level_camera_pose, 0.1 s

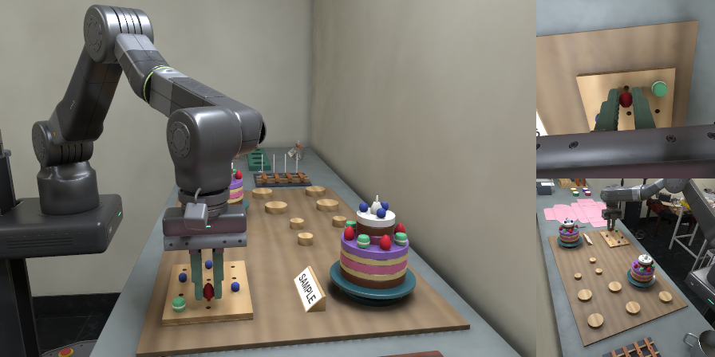R -87 306 539, 0 100 0, -99 0 -13, 16. Base. Camera 357, 0 25 97, 100 0 0
R478577385500600500401500487016 B500500500

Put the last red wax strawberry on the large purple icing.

R477570393500600500401500487010
